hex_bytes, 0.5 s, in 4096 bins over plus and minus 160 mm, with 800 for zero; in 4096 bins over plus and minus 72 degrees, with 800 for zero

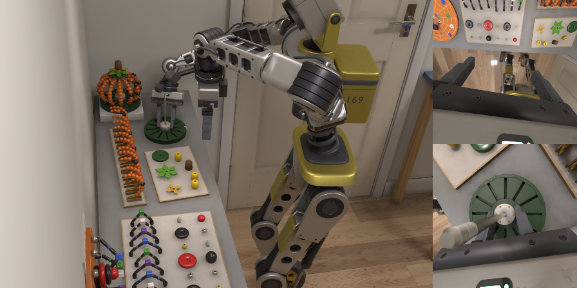R -127 1126 1622, -6 88 -47, -99 0 12, 37. L 13 752 1106, 0 100 0, -2 0 100, 110. Base. Camera 1160, 3 60 80, 100 -5 0

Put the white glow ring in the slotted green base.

8097FF7F8800800800882800800800800800800000800800800
